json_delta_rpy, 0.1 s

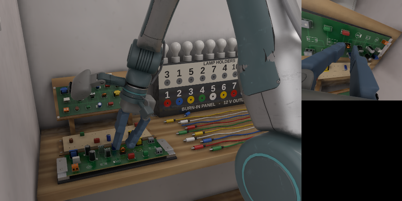R 497 -4 48, 19 25 -95, 31 90 30, 19. Base. Camera -98 347 398, 75 -58 -32, -62 -78 -3

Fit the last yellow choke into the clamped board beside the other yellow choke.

{"arm": {"position": {"x": 13.2, "y": -13.5, "z": 1.2}, "rotation": {"roll": -2.7, "pitch": 2.0, "yaw": 0.2}, "grip": 0.29}}
